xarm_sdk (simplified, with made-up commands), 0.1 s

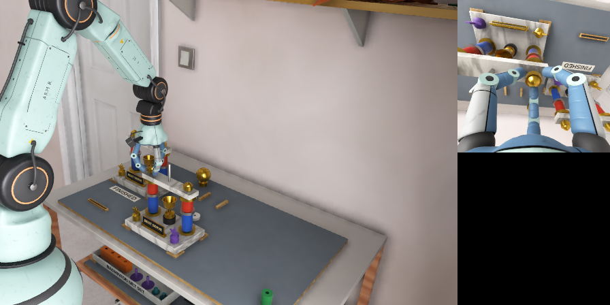R 396 39 199, 0 0 -100, 38 92 0, 35, tips 0 -25 147, 22 12 147, -22 13 147. Base. Camera -352 -782 754, 74 53 -41, 60 -80 6
arm.set_servo_cartesian([396.4, 39.1, 199.4, 179.7, 0.1, 157.5])
arm.set_gripper_position(207)
arm.move_thumb(0.0, -25.1, 146.5)
arm.move_index(22.1, 12.4, 146.9)
arm.move_middle(-21.9, 12.9, 146.9)
base.move(0.0, 0.0, 0.0)

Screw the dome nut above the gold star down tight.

arm.set_servo_cartesian([396.3, 39.3, 199.5, 180.0, 0.5, 183.5])
arm.set_gripper_position(204)
arm.move_index(22.0, 12.5, 147.0)
arm.move_middle(-21.7, 12.9, 147.0)
base.move(0.0, -0.2, 0.0)
